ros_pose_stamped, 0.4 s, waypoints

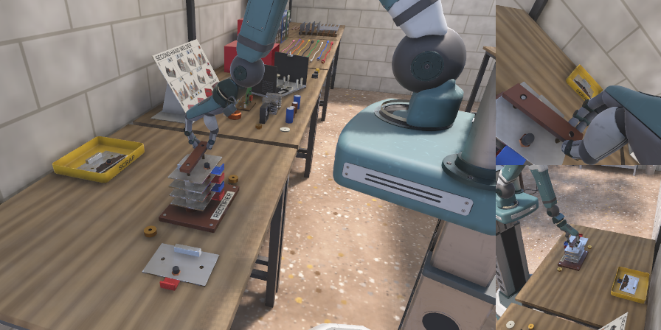R 522 83 163, 6 -7 -100, 97 26 4, 21, tips 15 27 124, 23 63 125, 7 64 125. Base. Camera -23 687 552, 48 -73 -49, -83 -56 2
pose: {position: {x: 0.5223, y: 0.0834, z: 0.1625}, orientation: {x: 0.609, y: 0.792, z: -0.010, w: 0.045}}
gripper: {position: 0.0207}
thumb: {thumb_x: 0.0150, thumb_y: 0.0274, thumb_z: 0.1242}
index: {index_x: 0.0233, index_y: 0.0626, index_z: 0.1255}
middle: {middle_x: 0.0069, middle_y: 0.0636, middle_z: 0.1249}
base: {forward: 0.0000, left: 0.0000, turn_left: 0.000}

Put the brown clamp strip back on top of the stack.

pose: {position: {x: 0.5225, y: 0.0834, z: 0.1567}, orientation: {x: 0.610, y: 0.791, z: -0.010, w: 0.045}}
gripper: {position: 0.0057}
thumb: {thumb_x: 0.0180, thumb_y: 0.0464, thumb_z: 0.1192}
index: {index_x: 0.0218, index_y: 0.0523, index_z: 0.1221}
middle: {middle_x: 0.0063, middle_y: 0.0544, middle_z: 0.1214}
base: {forward: -0.0001, left: 0.0000, turn_left: 0.000}
